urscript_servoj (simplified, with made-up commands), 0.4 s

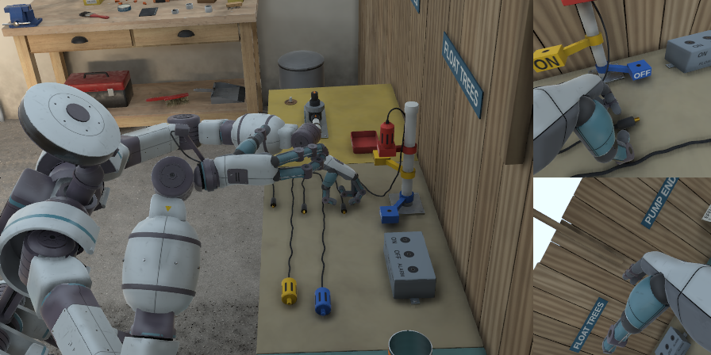R joints 103 62 -20 132 47 -74 139, 668 -255 582, 70 72 3, 72 -69 -6, 119, tips 21 -14 152, 30 130 154, 6 130 155. L joints 98 58 -61 89 80 -53 29, 865 319 15, -5 -38 -92, -100 8 2, 23, tips 24 -27 133, 26 -85 135, 9 -55 92. Torso joints 299. Base. Camera 598 -1403 1211, 1 85 -53, 100 -6 -7
right: servoj([1.8029, 1.0827, -0.3533, 2.3125, 0.8246, -1.2915, 2.4232])
right: rq_move(0)
right: set_thumb([0.021, -0.014, 0.152])
right: set_index([0.030, 0.130, 0.154])
right: set_middle([0.006, 0.130, 0.155])
left: servoj([1.7033, 1.0099, -1.0693, 1.5506, 1.3949, -0.9285, 0.5052])
left: rq_move(207)
left: set_thumb([0.024, -0.027, 0.133])
left: set_index([0.026, -0.085, 0.135])
left: set_middle([0.009, -0.055, 0.092])
set_torso([0.299])
set_base([0.000, 0.000, 0.0000])

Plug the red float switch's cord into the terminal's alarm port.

left: servoj([1.6818, 1.0003, -1.0730, 1.5513, 1.3756, -0.9071, 0.5141])
left: rq_move(215)
left: set_thumb([0.024, -0.031, 0.133])
left: set_index([0.026, -0.086, 0.135])
left: set_middle([0.009, -0.055, 0.093])
set_base([0.000, 0.000, 0.0003])
